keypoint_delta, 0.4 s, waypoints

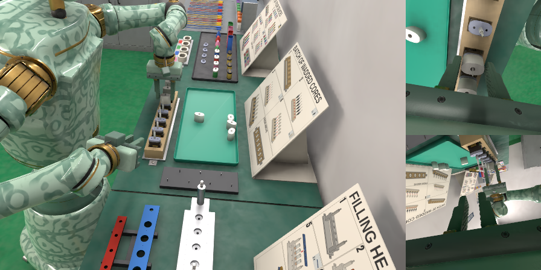R -141 512 640, 31 33 89, -94 -1 33, 18. L -99 585 991, 0 100 0, -100 0 9, 40. Base. Camera 678, 3 60 80, 100 -5 0

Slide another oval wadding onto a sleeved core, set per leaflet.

R500500500 L505462500493499502505499499
